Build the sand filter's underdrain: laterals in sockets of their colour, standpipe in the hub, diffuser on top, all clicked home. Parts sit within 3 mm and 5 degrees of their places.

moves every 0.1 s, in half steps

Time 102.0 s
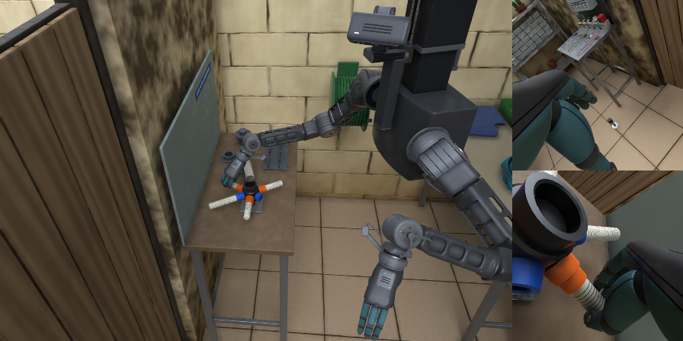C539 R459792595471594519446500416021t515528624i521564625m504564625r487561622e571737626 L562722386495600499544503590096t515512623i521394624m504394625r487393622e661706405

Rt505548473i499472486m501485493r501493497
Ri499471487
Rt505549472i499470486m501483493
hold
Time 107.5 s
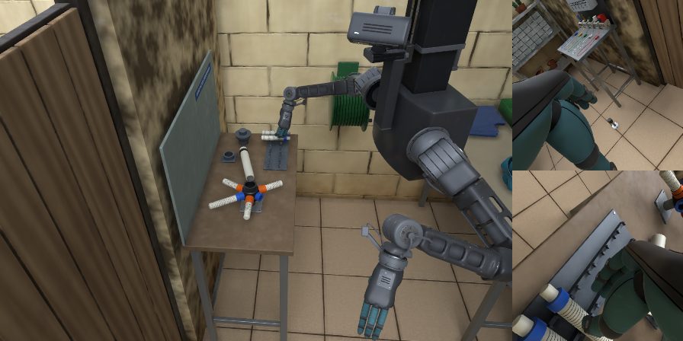C539 R520789695468588535491534406034t515522624i521571625m504571625r487571621e608709662 L562722386495600499544503590096t515512623i521394624m504394625r487393622e661706405

R480536512502498500500
R476542515
R480542516
R484536512
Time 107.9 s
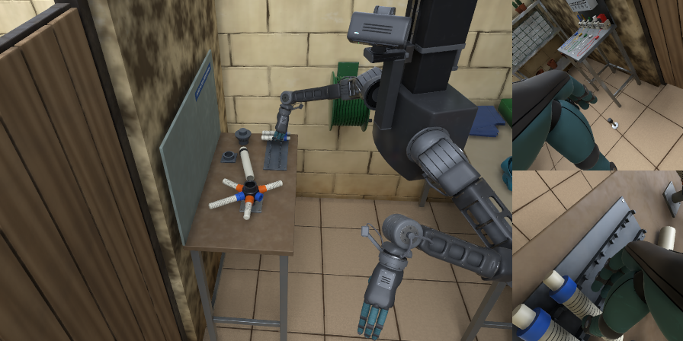C539 R516798699467588535492534406034t515522624i521571625m504571625r487571621e599713660 L562722386496600499544503590096t515512623i521394624m504394625r487393622e661706405

R489528509t500504500i500495500m500495500r500495500
R493518507t500510500i500490500m500490500r500490500
R498508504t500505500i500495500m500499500r500495500
R500502500i500500499m500501500r500497500
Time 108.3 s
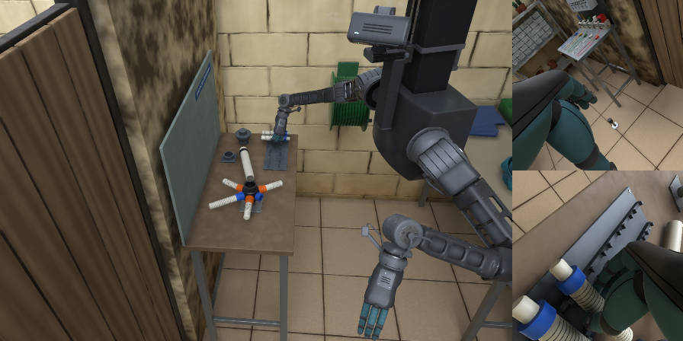C539 R514802700467588535492535407024t515526624i521565626m504565625r487564621e594715659 L562722386495600499544503590096t515512623i521394624m504394625r487393622e661706405

Rt501509498i500498499m500500499
Rt501515496i500494498m500497499
Rt501513496
R500498498t501514496i499491498m500494499r500497500
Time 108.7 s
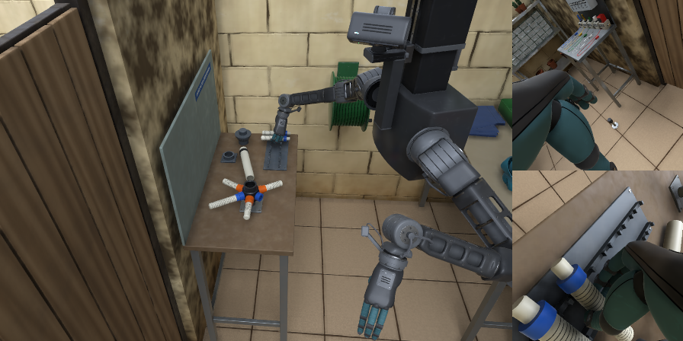C539 R514802701467588535492535407022t515529624i521566625m504567625r487564621e594715659 L562722386495600499544503590096t515512623i521394624m504394625r487393622e661706405

R500482496m500493498
R497462492498502502500
R487450472496514502500t501514496i500490497r501498499e534474518
R478450449494528501500r501498499
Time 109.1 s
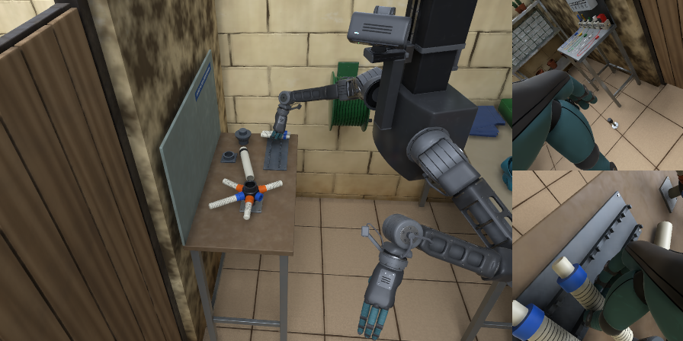C539 R513795697468588535488533406022t516529624i520565625m504566625r487562622e599712661 L563722386495600499544503590096t515512623i521394624m504394625r487393622e661706405

R472460430492540503500
R469474422492546503500
R468482418489546505500
R467486420489546507500
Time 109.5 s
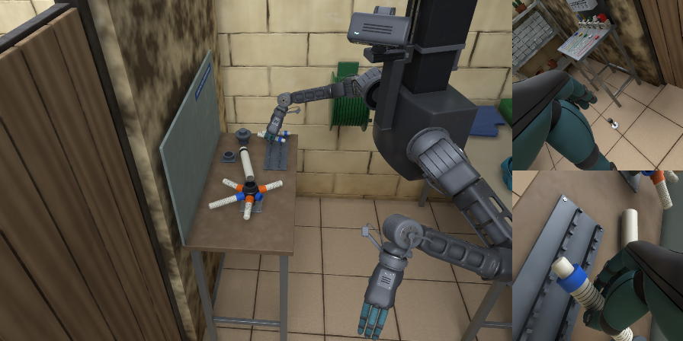C539 R507789681478590539458527413022t516529624i521565625m504565625r488562621e606710662 L562722386495600499544503590096t515512623i521394624m504394625r487393622e661706405

R469488422491544507500
R471492424491542505500
R473492426491542505500t500515496i500491498r500499500
R471492426491542507500
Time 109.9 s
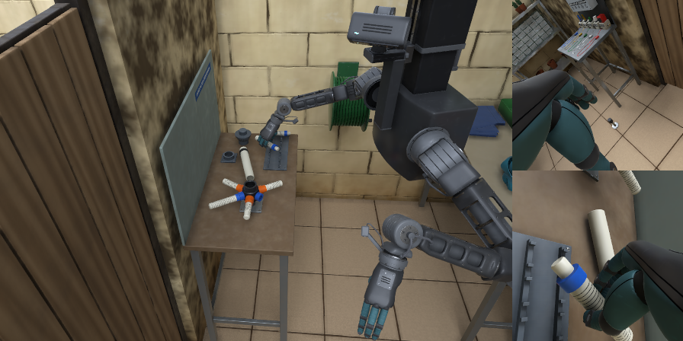C539 R502787664487591539431520430022t516529624i521565625m504565625r488562621e608712660 L562722386495600499544503590096t515512623i521394624m504394625r487393622e661706405

R471494422493544509500
R470494416493546509500
R467494407493550509500
R463494403495552511500
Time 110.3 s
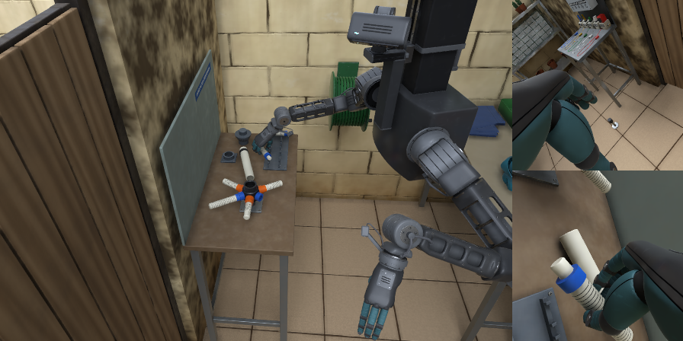C539 R496786646495593537410512457022t516529624i521565625m504565625r488562621e607725652 L563722386496600499544503590096t515512623i521394624m504394625r487393622e661706405

R462496399497556512500
R462498399499556512500
R463504403499552512500
R468512414501544510500
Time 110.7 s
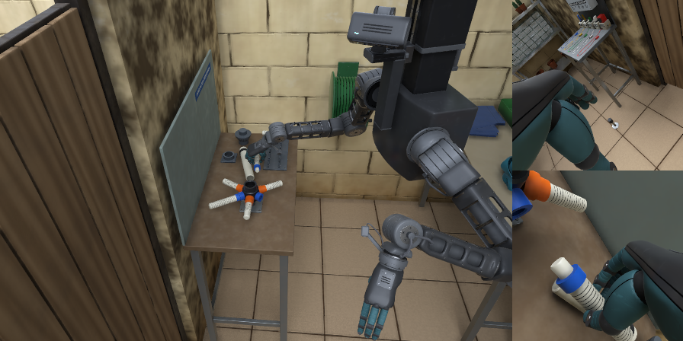C539 R488786625502594535400503497022t516529624i521565625m504565625r488562621e599743630 L562722386496600499544503590096t515512623i521394624m504394625r487393622e661706405

R479524439501528506500
R490530465502512504500
R497522488
Rt499515496i499491497
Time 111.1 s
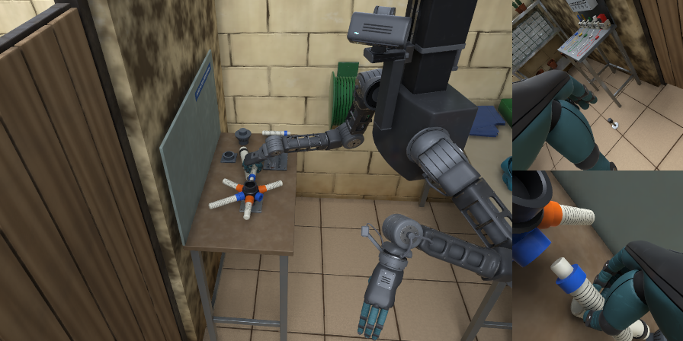C539 R485791616503593536401499511022t516529624i521565625m504565625r488562621e595747619 L563722386496600499544503590096t515512623i521394624m504394625r487393622e661706405

hold
hold
hold
hold
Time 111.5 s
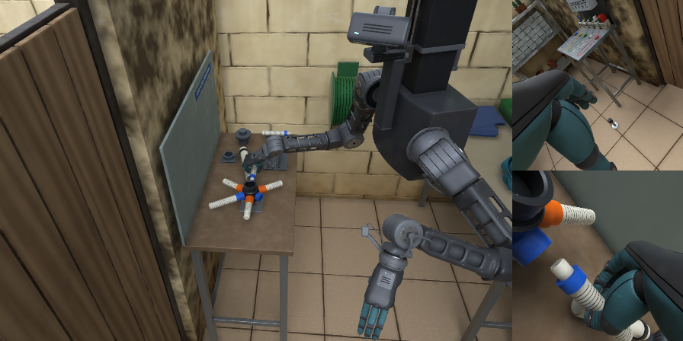C539 R485791616503593536401499510022t515528624i521564625m504565625r488562621e595747619 L563722386495600499544503590096t515512623i521394624m504394625r487393622e661706405

R501504488502498498500
R503508476502496498500
R501506474
R498502482
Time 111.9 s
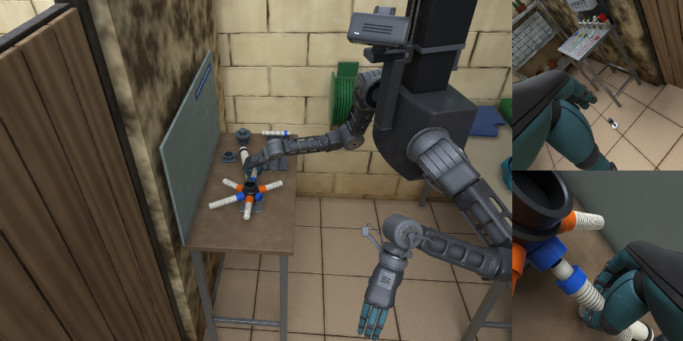C539 R485792611503593537400500508022t515528624i521564625m504565625r488562621e595748618 L563722386495600499544503590096t515512623i521394624m504394625r487393622e661706405

R498500484
R498500482
R497500477
R496500479
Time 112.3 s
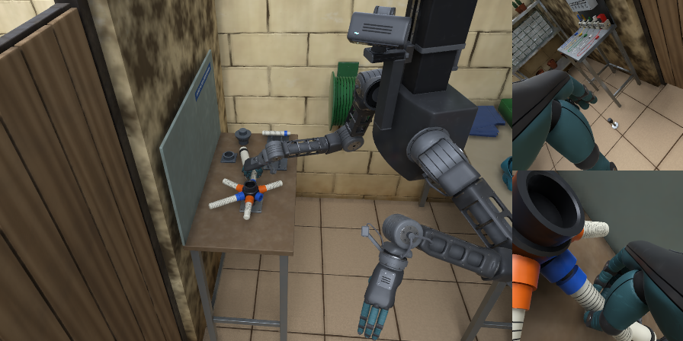C539 R485792607503593537400500509022t515528624i521564625m504565625r488562621e594749615 L563722386495600499544503590096t515512623i521394624m504394625r487393622e661706405

R497498488
R500500496
hold
hold
Rt501520493i500489496m501494498
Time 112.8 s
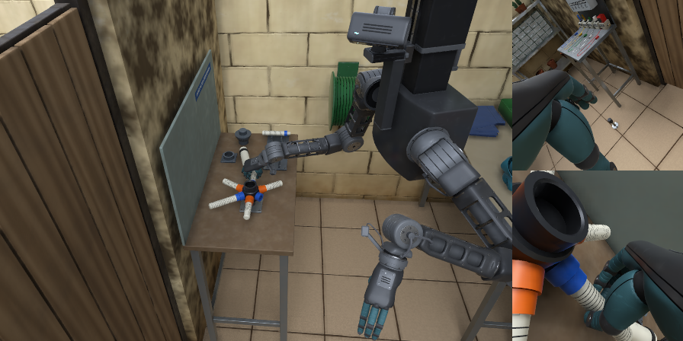C539 R485792606503593537400500509022t515528624i521564625m504565625r488562621e594749614 L562722386495600499544503590096t515512623i521394624m504394625r487393622e661706405

Rt504535484i500480492m501489496r500496499
Rt506547474i499473488m501485494r500494498
Rt506546474
Rt506547473i497471487m500483493r500494498
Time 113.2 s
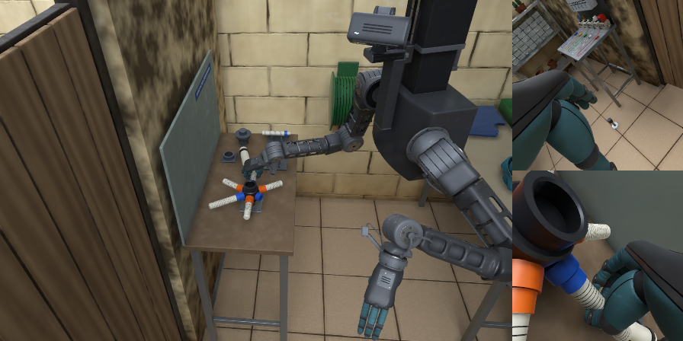C539 R485792607503593537400500509020t515530624i523564625m505565625r487561621e594749614 L562722386495600499544503590096t515512623i521394624m504394625r487393622e661706405

hold
R501498494i496470486
R500498486
R499500474
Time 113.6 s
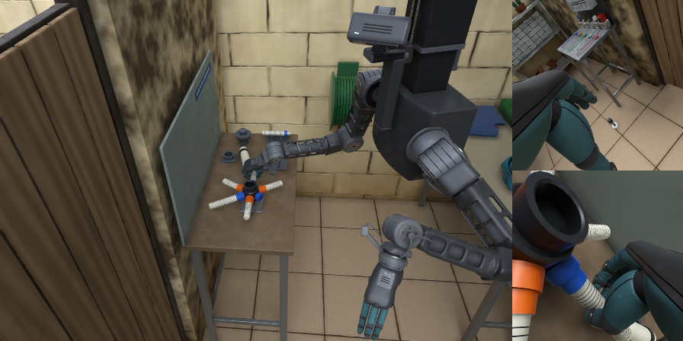C539 R485792606503593537400500509020t514530624i522564625m504565625r487560621e594749614 L562722386495600499544503590096t515512623i521394624m504394625r487393622e661706405

R498500466
R499498458
R498498451t509547472i498471487r502493498
R498498447496496502500
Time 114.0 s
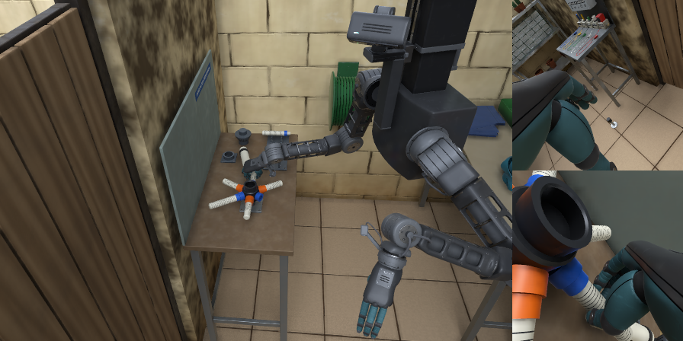C539 R485792605504592539401500510020t512530623i520564625m503566626r487561622e593749612 L562723387495600499544503590096t515512623i521394624m504394625r487393622e661706405

hold
R500498452
hold
hold
R500498470
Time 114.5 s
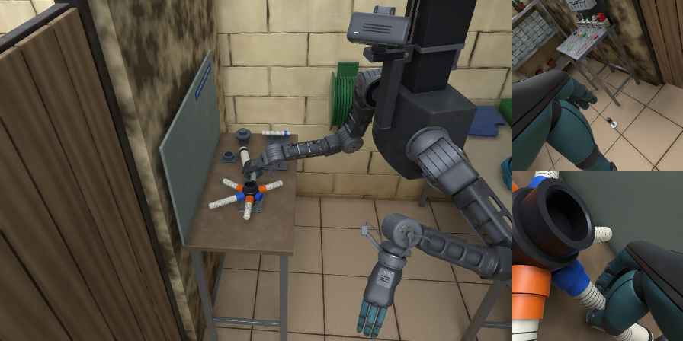C539 R485792605503592540400499510020t511530623i518564625m503566626r487561622e593750612 L562723387495600499544503590096t515512623i521394624m504394625r487393622e661706405

R499498488
R500500502
R501500512
R501500512
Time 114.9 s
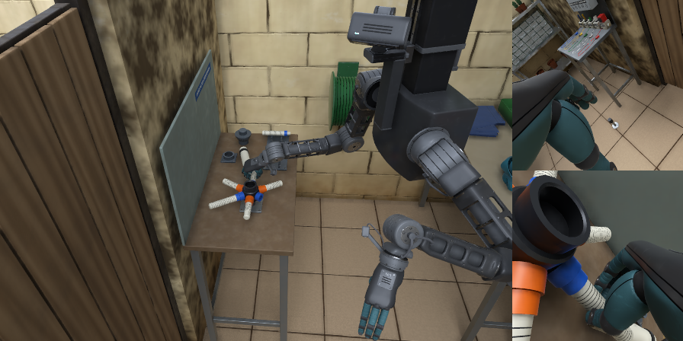C539 R485792606502593537400499507020t514530624i519564625m504565625r488560621e594749614 L563722385495600499544503590096t515512623i521394624m504394625r487393622e662706405

hold
hold
R499502506t505538482i501478491m500488495r500495498
R500502504t501514496i500492498m500496499r500498500
R500502502t500499500i499501500m500501500r500501500
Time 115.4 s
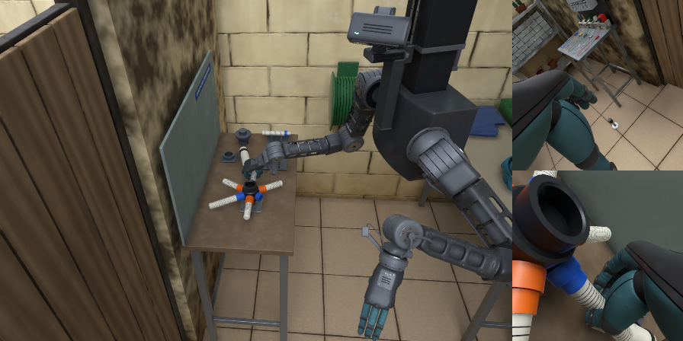C539 R485792606502593537400500507020t514529624i521564626m504565625r488560621e594749614 L563722386495600499544503590096t515512623i521394624m504394625r487393622e661706405

R500498498t500497500i499503500m500503500r500504500
R500478496t500496500i499505500m500505500r500506500
R502456500498506502500t501490500i500510500m500510500r500509500
R510446531497520506500t501493500i501508499m500506500r500510500
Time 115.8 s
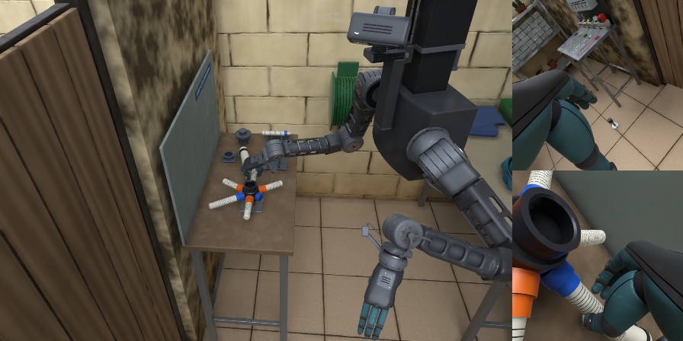C539 R485787606503593537400499509032t514524624i519570626m504571626r488566621e594749614 L562722386495600499544503590096t515512623i521394624m504394625r487393622e661706405

R520452569497534512500t501498500i501501500m500501500r500505500
R528472600496544516500i501497500m500497500
R531490614496550518500t500503500e536498506
R532500621498552518500e530498504
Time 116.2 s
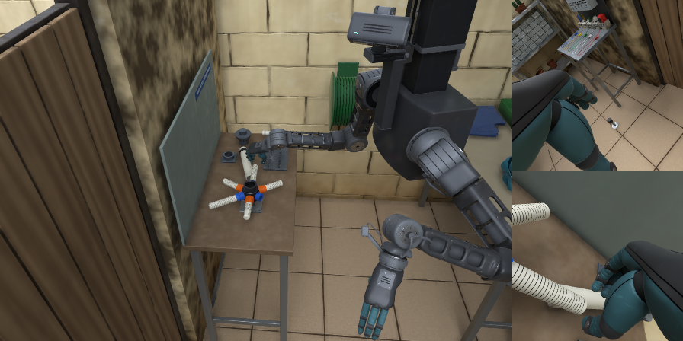C539 R490780625503595532409489539035t515522624i521571626m504572626r488571621e600749615 L563722386495600499544503590096t515512623i521394624m504394625r487393622e661706405

R532500621500552518500e523502497
R532502619504552519500e515504494
R532504619506552519500e505502493
R530504618506552517500e495500493
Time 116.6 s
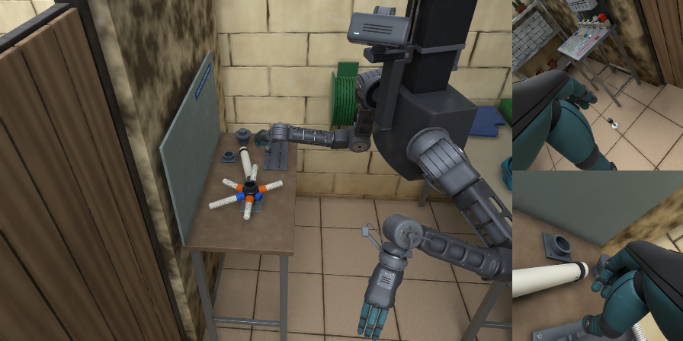C539 R497781651502595532433477571033t515523624i521571626m504571625r488571621e604749614 L563722386495600499544503590096t515512623i521394624m504394625r487393622e661706405

R530504618508552517500e484500496
R530504616510552515500e474500499
R530506616512552516500e465500504
R528506616514552514500e456496511
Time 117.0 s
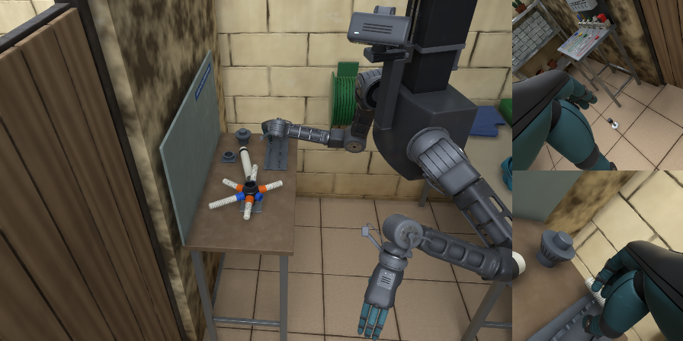C539 R504782677504593537469466589033t515523624i521571626m504571625r488571621e599749614 L563722386495600499544503590096t515512623i521394624m504394625r487393622e661706405

R528508616515552512500e447490518
R526516606513546510500e445486522
R521524591511538507500e449484524
R516530564509524505500
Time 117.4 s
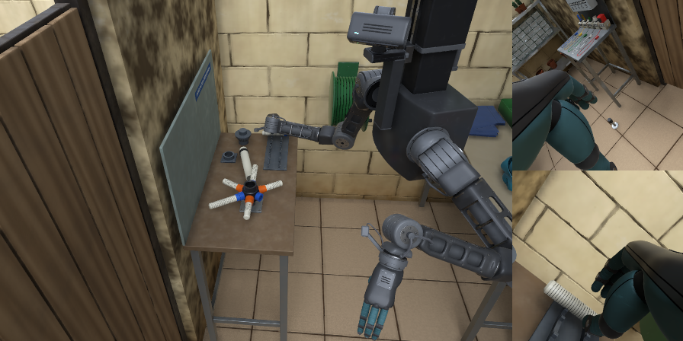C539 R510785700511590543504457590033t515523624i521571626m504571625r488571621e587747618 L562722386495600499544503590096t515512623i521394624m504394625r487393622e661706405

R510528537506510503500
R504520515
R500506504500500500500
hold
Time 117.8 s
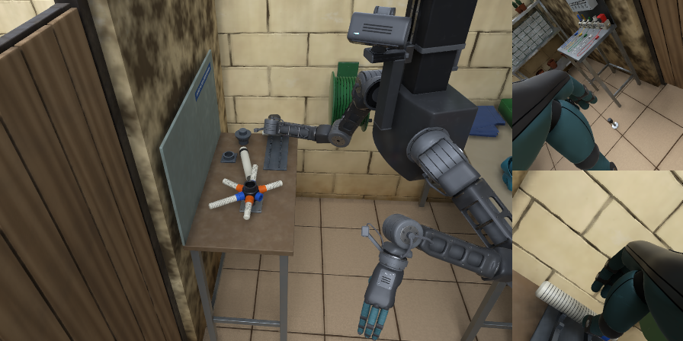C539 R512789706512589545509454589033t515523624i521571626m504571625r488571621e585745620 L563722386495600499544503590096t515512623i521394624m504394625r487393622e661706405

R500500500
R502504502
R506518515
R509532527
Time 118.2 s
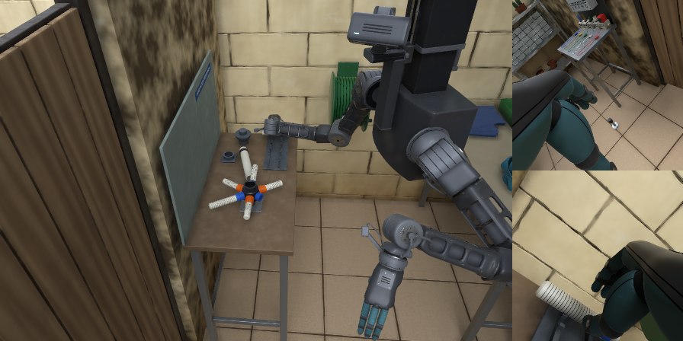C539 R512791707512589544509455589033t515523624i521571626m504571625r488571621e585745621 L562722386495600499544503590096t515512623i521394624m504394625r487393622e661706405

R510540531
R509542529
R507538523
R504530517t500504501i500494500m500495500r500495500
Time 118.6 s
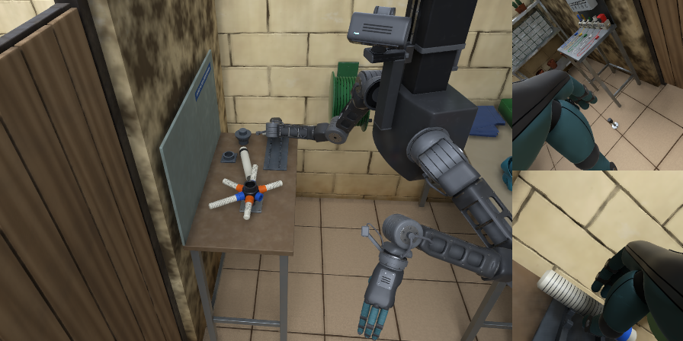C539 R514799713512589544509454589033t515523624i521571626m504571625r488571621e582743624 L562722386495600499544503590096t515512623i521394624m504394625r487393622e661706405

R503518510t500510501r500490500
R502508504t500509500i500494500m500494500r499494500
Ri500494500m500494500r500496500
Rt500503499i500498500m500497500r499500500
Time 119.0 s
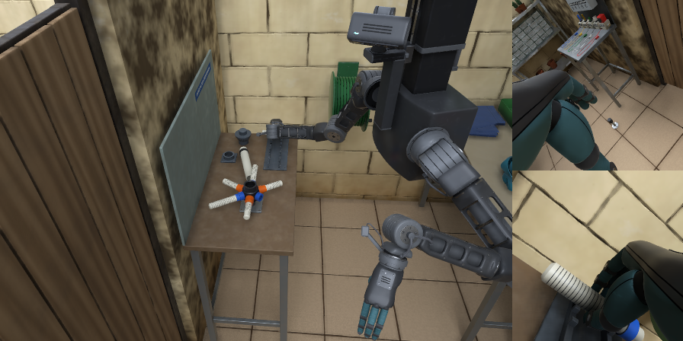C539 R514801715512589545509454589023t515528625i521566626m504566626r487565622e581742624 L562722386495600499544503590096t515512623i521394624m504394625r487393622e661706405

Rt501510498i500495499m500498499r500499500
Rt502517495i500492497m500497498r500498500
R500498498t502521493i500489496m500496497r501497499
R501482494t502520494m501495498
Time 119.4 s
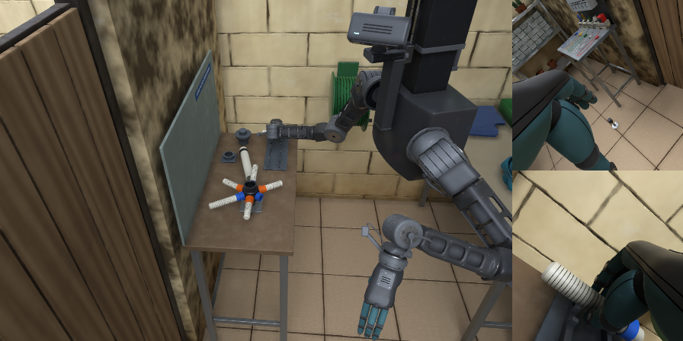C539 R514801715512589544508454589021t515530625i521566626m504566625r487565622e581742624 L562722386495600499544503590096t515512623i521394624m504394625r487393622e661706405

R500462486498498500500r500496499
R501448462496486502500t500518494r500497499
R502442434492472501500m500495498
R507448406488458499500
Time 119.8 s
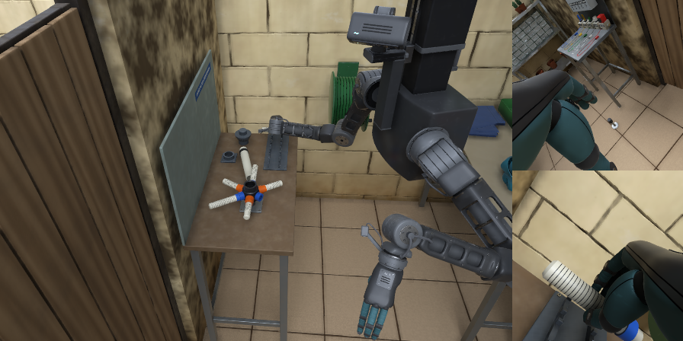C539 R514791706507590542499458591021t516530625i521566625m504565625r487564621e592747620 L562722386495600499544503590096t515512623i521394624m504394625r487393622e661706405

R507456392486446498500e617510480
R506464386484440498500e616496492
R504472382484440496500e603486500
R500476379485440494500e591478511
